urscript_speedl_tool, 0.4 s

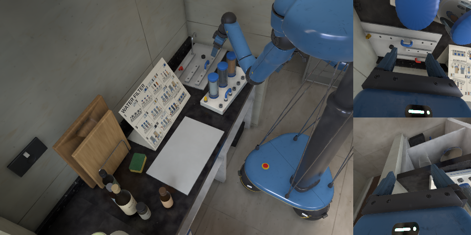R 461 1120 1193, -23 95 19, -62 0 -79, 94. L 96 1016 1256, -27 95 16, -51 0 -86, 75. Base. Camera 1988, -11 79 61, 99 13 0

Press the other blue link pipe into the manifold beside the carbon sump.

speedl(in_tool([0.000, 0.000, 0.000, 0.00, 0.00, 0.00]), a=5) # right
rq_move(0) # right
speedl(in_tool([-0.097, -0.045, 0.182, -0.02, 0.38, -0.07]), a=5) # left
rq_move(52) # left
set_base([0.000, 0.000, 0.000])
